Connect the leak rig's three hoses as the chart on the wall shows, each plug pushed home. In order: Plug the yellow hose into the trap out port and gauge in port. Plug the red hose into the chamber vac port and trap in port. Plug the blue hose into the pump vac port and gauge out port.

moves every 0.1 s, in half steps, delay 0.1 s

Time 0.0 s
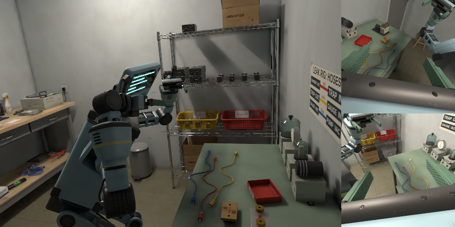C516 R473557496557528578582482446110e446614427 L497562587513528405401498486110e474617671

hold
R500496500 L500496500
R498486500e496488499 L498486500e495482507
R498474500e494476499 L498472500e490466511
R498464500e492466499 L498462500500500498500e488454510
R498456500500500498500e490456498 L498456500e489448508
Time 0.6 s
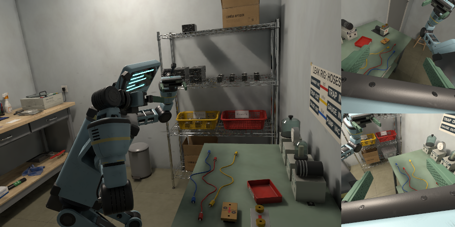C516 R472552496557527578582482446110e444609427 L497557587513528405401498486110e473610672

R498446500e485446495 L498444500e491440507
R498446500e481444495 L498446500e493442503
R498456500e487454496 L498456502e491452503
R498456500e492456499 L498456502e491454503
R500458500e494460499 L500458500e491456503
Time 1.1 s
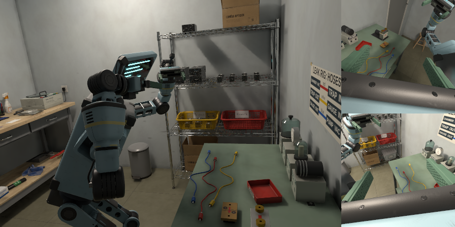C516 R472538496557527578582482446110e440595426 L496543587513528405401499486110e471595674

R500462500e494462499 L500462500e491458503
R498468500e498468500 L500466500500500498500e489464502
R498460500500500498500e496462499 L498460500e489456502
R500462500e496464499 L498462500e489458502
R498466500e494466499 L500466500e490464500
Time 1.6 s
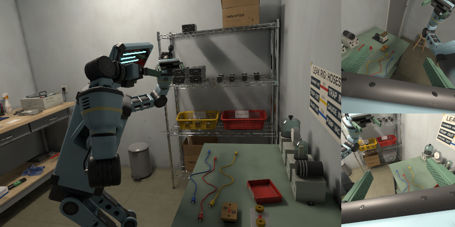C516 R472528496557526578582481446110e439585425 L496533587513528405401499486110e468584674

R498466500e494464499 L500464500e488460500
R500464500e494462501 L498464498e486458502
R500462500e494462501 L500464500e484458501
R500462500e492460501 L502462500e482456501
R502464500e492462501 L502464500e480456501
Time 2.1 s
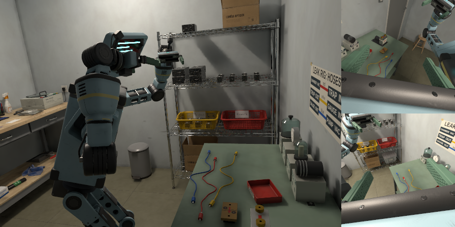C516 R471518496557526578582481446110e437575425 L496522587513528405401500486110e464572674

R506472499500500502500e497470504 L504474501500500502500e475462502
R508484499e503482507 L508488501e475476502
R510498502499500504500 L510502502500500502500e486492502
hold
R502502500 L502502500500500502500
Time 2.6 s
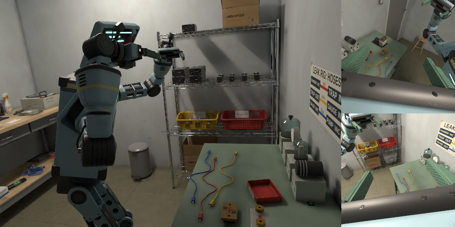C516 R473515496556528578583483447110e437571426 L498521588513528405401498486110e460568674

hold
hold
B500500499
B502501493
B506504481
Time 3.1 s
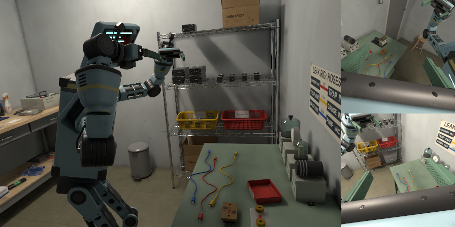C516 R473514496557528578582482446110e436571426 L498520587512528405401498487110e461567674

B511507467
B516509454
B520511444
B523512435
B524513429
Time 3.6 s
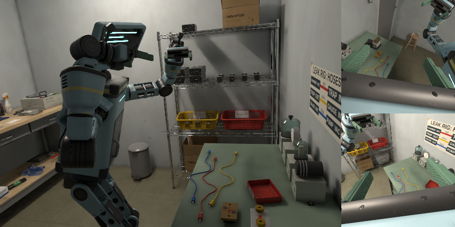C516 R467514488570528566571482432110e418571426 L508520574495528404400498505110e487567666

B525514425
B526514425
B525514427
B523513432
B521511438
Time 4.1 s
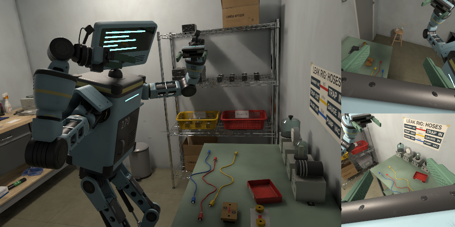C516 R456514479585528545550482415110e392571433 L519520550469528409405497532110e524567644

B518509447
B514508459
B509506472
B505503486
hold
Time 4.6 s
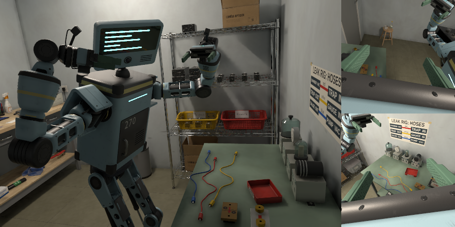C516 R450514476590528533538482409110e380571438 L522520537457528414410497544110e539567630

hold
hold
hold
hold
hold
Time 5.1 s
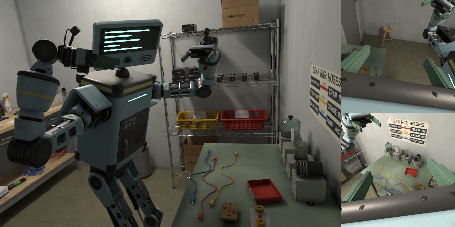C516 R450514476590528533538482409110e380571438 L521519537457528414410498544110e539567630

hold
R502504500 L502502498
R516518501499502504500 L515510494502492498500
R533538499498504510493 L531524487504484499494
R553562501497508516500 L550536480507474497500
R565582500497510520490 L565548476509466497496
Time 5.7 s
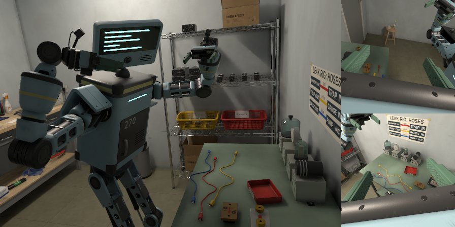C516 R455520475590532531537483409103e381573438 L526523535464530412407497537104e539568632

R571590501496510524500 L570550479511464498500
R567588501496510524495 L569550485511464498497
R548566502497508518500 L554536493509472497500
R532546501498506512500 L535526498506482499500
R526534502499504508500 L527518498504486499500
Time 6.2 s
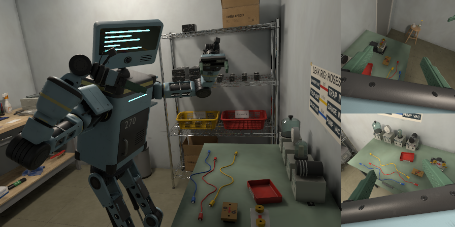C516 R471541476584549522533487406094e377569439 L542535531491538408400498509097e539568637

R524532502499504508500e483466505 L527520498504486499500
R524532500499504508495e491472503 L527518498504486501496
R535550500498506512500e538508490 L536526500506480501500
R550574502499510520495e591544478 L555540501508470499496
R564592506498510526500e615554480 L568550505510464500500
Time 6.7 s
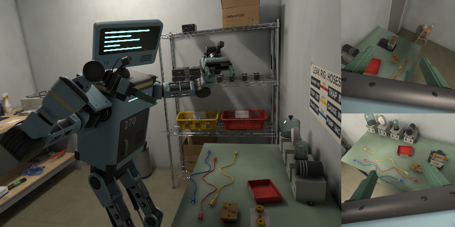C516 R479552477580558518529489405084e384569437 L551541531506542410400498492089e539569639

R567598509498510526495 L569554509512464502497
R563596508500512526500 L562552516512464504500
R560594506500516526495 L560548520510462504496
R561588500500522524500 L557548524510462504500
R562582492500528522497 L555552525512464504497
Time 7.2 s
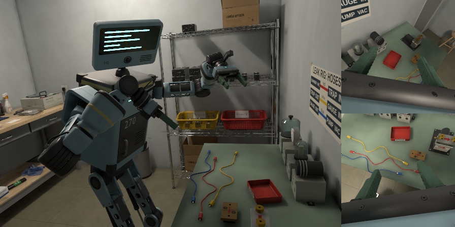C516 R496578478565576509520494402074e410581437 L569554534534551421409498459082e538570642

R557572487501532518500 L552550531512464504500
R549564484502536514497 L549550534509462506496
R542554480502538511500 L543548535509462506500
R535546481501538508497 L539548537509462506497
R532542481501538508500 L534548538507464507500
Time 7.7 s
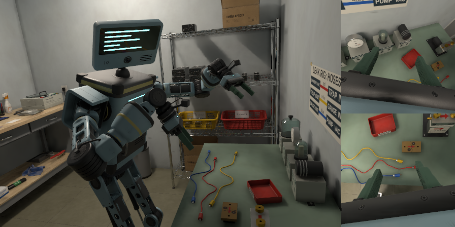C516 R510595474553584491489497401065e425587442 L582568543556559442428499430072e538572643

R530538481503538507500 L532548542507464509497
R525534482503538505500 L527548543507462509500
R521532483501538504495 L523548542507462509497
R519528485501538504500e529500511 L518548541507464509500
R516526486502538502500e524484504 L515546543507464509497
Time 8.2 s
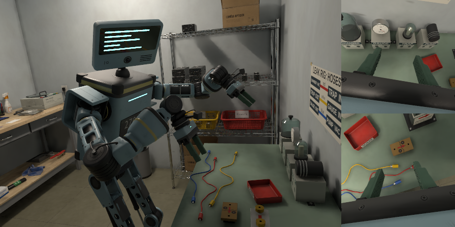C516 R517605470543587476455498411060e435589446 L589581554566567466456498410066e538575643

R512524486500540500500e522482504 L511546542505464509500
R510524486500540500497e521480506 L505546541505462509497
R508524487502538502500e522476504 L501546541504462511500
R508522489502538500500e522476504 L498544538502464511500
R505522493502538500500e523482508 L494548538502464511500
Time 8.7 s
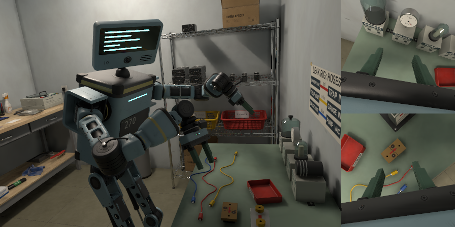C516 R520611466530588464426498433057e440584447 L592593565567574492489499401060e538579641

R503520494502538500496e523478508 L490544535500464510495e500500498
R503520494502538500500e523472508 L487542532500464510500e502484500
R502524498500538500500e525478510 L485544532500462512500e504480501
R502522500500538500500e526484512 L483544528498462512500e502480498
R500526502502538500497e526484514 L481546527498464510495e502488498
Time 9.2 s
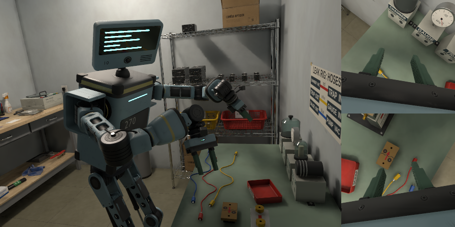C516 R521618464516589457407499463053e447578450 L588605574558580513524499403055e538576641

R501524504502538500500e526476514 L478544523498464510500e501494496
R501526506502538500500e526480516 L477544518496464510500e501498492
R501528508502538500500e527488519 L475548514496462510500e502500490
R500528510502538500496e525494518 L476548512494462509496e502502490
R500530512502538500500e525494520 L474550510495462507500e500502490
